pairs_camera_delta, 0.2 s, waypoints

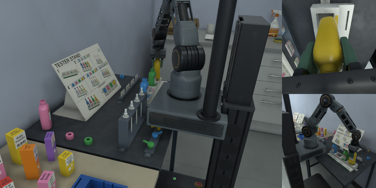R 101 -182 1462, -2 90 43, 99 7 -11, 41. Base. Camera 609, 2 -90 -44

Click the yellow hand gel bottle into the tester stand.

position x=-7 y=+1 z=+4 rotation rx=-0.2 ry=+7.6 rz=+3.7 grip=-9 | base forward=+0 left=+0 turn_left=+0.0
